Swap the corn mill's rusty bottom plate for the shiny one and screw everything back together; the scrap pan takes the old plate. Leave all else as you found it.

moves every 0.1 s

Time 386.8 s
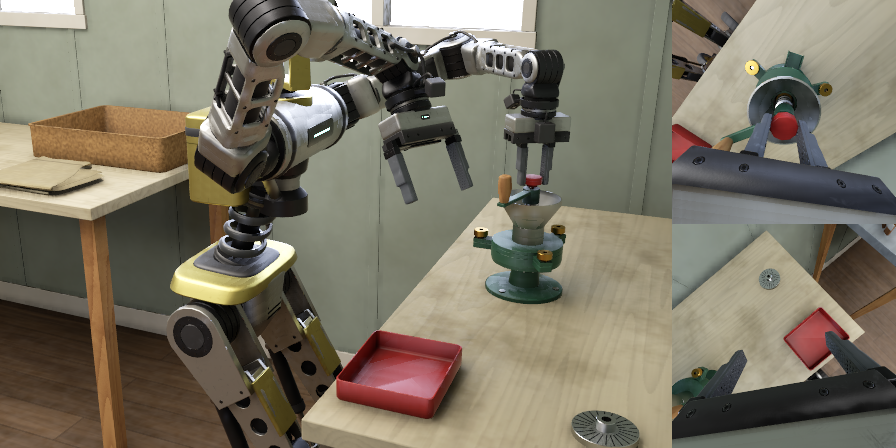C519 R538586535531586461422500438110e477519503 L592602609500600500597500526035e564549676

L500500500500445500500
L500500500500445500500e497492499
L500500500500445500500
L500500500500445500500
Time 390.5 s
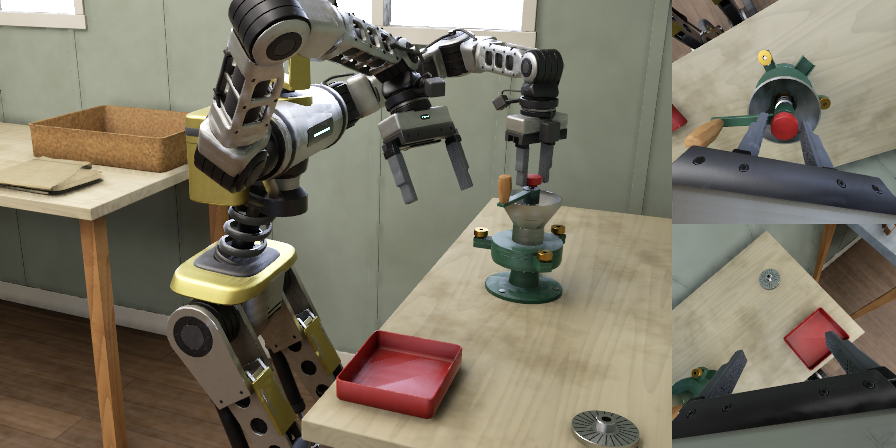C519 R538586535532586461422500438110e477519503 L592602609500600500592500540045e564550676

L500500500500552500500
L499500500500553500500
L500500500501553500500e501505500
L500500500500553500500
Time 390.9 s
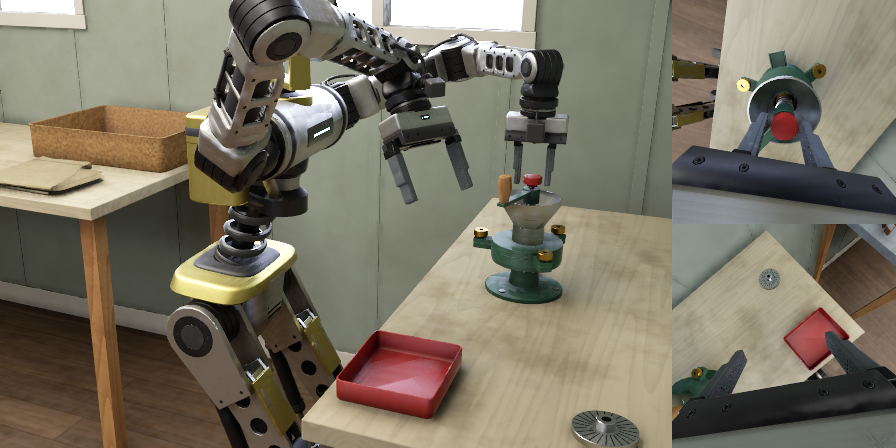C519 R538586535531586461422500438110e477519503 L591602609500600500596500471045e565552676

L500500500500553500500
L500500500500552500500e501503500
L500500500500552500500
L500500500500553500500
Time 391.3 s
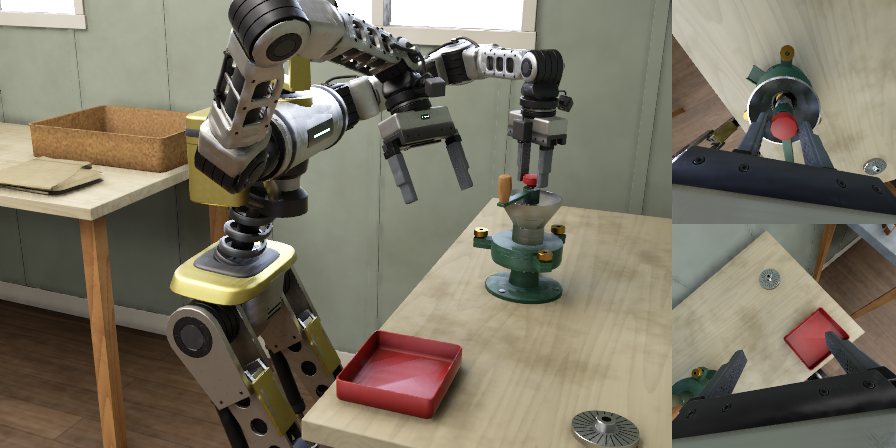C519 R538586535531586461422500438110e477520503 L592602609500600500545500411045e565554676

L500500500500553500500e501504501
L501500500500553500500
L500500500500553500500
L500500500500552500500e501504500
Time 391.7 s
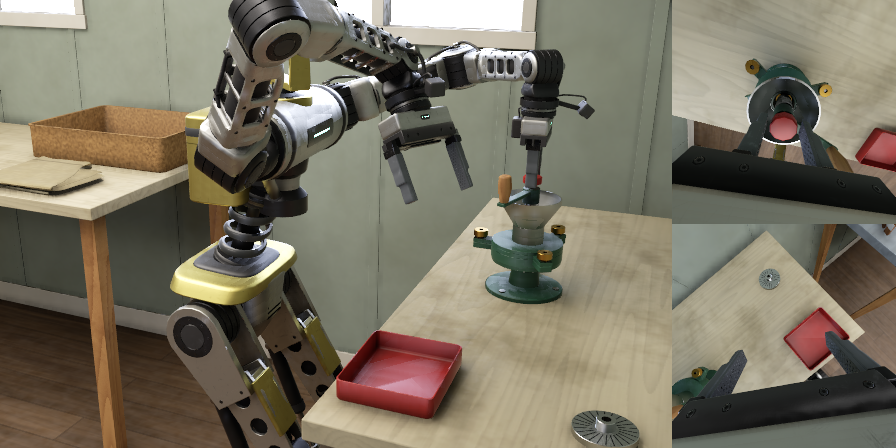C519 R538586535531586461422500438110e477519503 L592602609500600500457500410045e566556676

L500500500500540500500
L500500500500519500500
L500500500500505500500
hold
